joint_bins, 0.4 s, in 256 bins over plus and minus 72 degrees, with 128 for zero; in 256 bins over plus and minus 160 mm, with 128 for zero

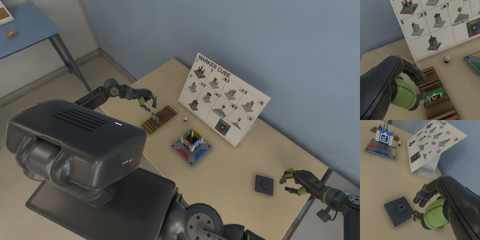R joints 96 97 -119 79 150 -64 -82, 336 -504 115, 0 30 -95, 73 66 21, 13, tips 15 32 124, 24 61 125, 6 61 125, -10 40 66, -21 39 60. L joints 32 49 -35 105 70 -58 16, 484 168 113, -10 -37 -92, -91 41 -6, 19, tips 15 -30 124, 24 -64 126, 7 -64 125, -10 -40 66, -21 -39 59. Torso joints 464. Base. Camera -8 -198 907, 50 21 -84, 37 -93 -1

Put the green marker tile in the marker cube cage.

128 129 128 127 129 129 128 36 128 128 128 128 128 128 128 128 128 128 128 128 128 128 128 126 128 127 128 126 130 128 51 128 128 128 128 128 128 128 128 128 128 128 128 128 128 128 128 128 128 128
